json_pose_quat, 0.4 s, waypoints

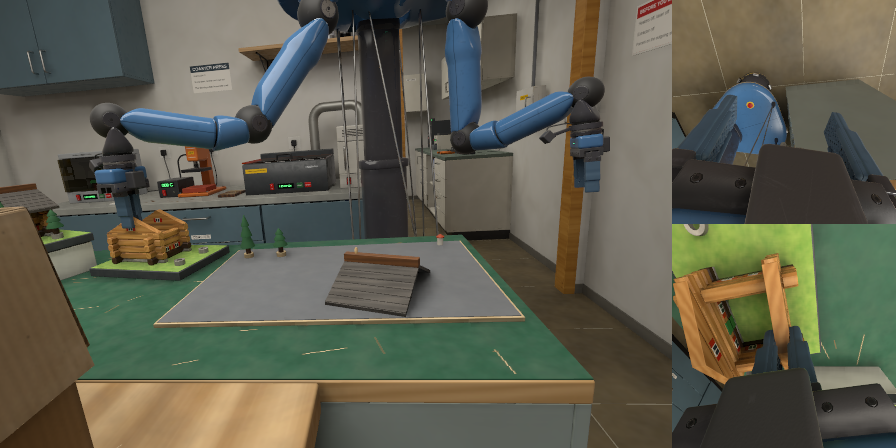R 327 -703 119, 0 0 -100, 92 -39 0, 13. L 352 406 110, 7 5 -100, 88 -47 4, 94. Base. Camera 1175 -316 271, -97 9 -23, 11 99 -7
{"right": {"position": [0.327, -0.703, 0.119], "rotation": [0.001, 0.833, 0.553, 0.000], "gripper": 0.013}, "left": {"position": [0.352, 0.406, 0.110], "rotation": [0.003, -0.856, -0.515, -0.043], "gripper": 0.094}, "base": [0.000, 0.000, 0.000]}

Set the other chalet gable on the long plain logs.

{"right": {"position": [0.327, -0.703, 0.118], "rotation": [0.000, 0.833, 0.553, 0.000], "gripper": 0.026}}
